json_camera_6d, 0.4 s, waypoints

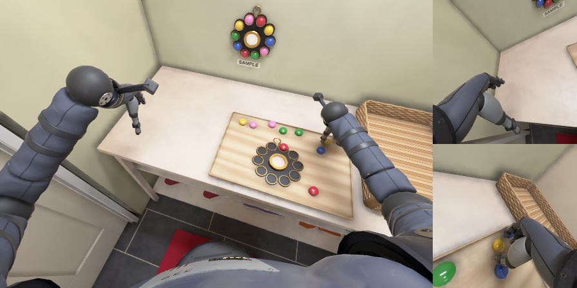R 461 -23 782, 0 55 83, 96 -22 15, 26, tips 15 18 125, 14 76 126, 6 43 74, -10 40 66, -22 39 60. L -230 -87 576, 0 55 83, 13 83 -55, 96, tips 15 12 123, 21 -106 124, 4 -106 125, -13 -107 122, -28 -104 102. Camera 1480, 0 -55 -83
{"right": {"position": [0.461, -0.023, 0.782], "rotation": [-0.271, -0.803, 0.531, 0.963, -0.225, 0.151], "gripper": 0.026, "thumb": [0.015, 0.018, 0.125], "index": [0.014, 0.076, 0.126], "middle": [0.006, 0.043, 0.074], "ring": [-0.010, 0.040, 0.066], "little": [-0.022, 0.039, 0.060]}, "left": {"position": [-0.230, -0.087, 0.576], "rotation": [0.992, -0.107, 0.071, 0.129, 0.828, -0.546], "gripper": 0.096, "thumb": [0.015, 0.012, 0.123], "index": [0.021, -0.106, 0.124], "middle": [0.004, -0.106, 0.125], "ring": [-0.013, -0.107, 0.122], "little": [-0.028, -0.104, 0.102]}}

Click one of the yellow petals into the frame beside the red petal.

{"right": {"position": [0.460, -0.013, 0.799], "rotation": [-0.271, -0.803, 0.531, 0.963, -0.225, 0.151], "gripper": 0.026, "thumb": [0.015, 0.018, 0.125], "index": [0.014, 0.075, 0.126], "middle": [0.006, 0.043, 0.074], "ring": [-0.010, 0.040, 0.066], "little": [-0.021, 0.039, 0.059]}, "left": {"position": [-0.230, -0.087, 0.576], "rotation": [0.992, -0.108, 0.071, 0.129, 0.827, -0.546], "gripper": 0.096, "thumb": [0.015, 0.012, 0.123], "index": [0.021, -0.106, 0.124], "middle": [0.004, -0.106, 0.125], "ring": [-0.013, -0.107, 0.122], "little": [-0.028, -0.104, 0.102]}}
